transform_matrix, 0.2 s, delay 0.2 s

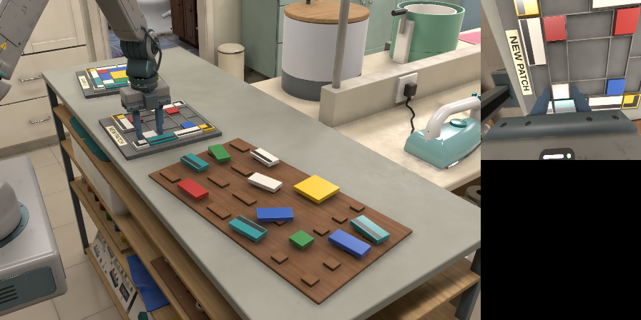R 455 300 30, 0 0 -100, 100 4 0, 43. Base. Camera 158 -732 561, 41 76 -51, 88 -48 0
matrix: -0.036 0.999 -0.001 0.455 0.999 0.036 0.001 0.300 0.001 -0.001 -1.000 0.030; gripper: 0.043
base: 0.000 0.000 0.000

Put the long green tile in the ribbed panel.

matrix: -0.032 0.999 -0.002 0.459 0.999 0.032 0.001 0.293 0.001 -0.002 -1.000 0.049
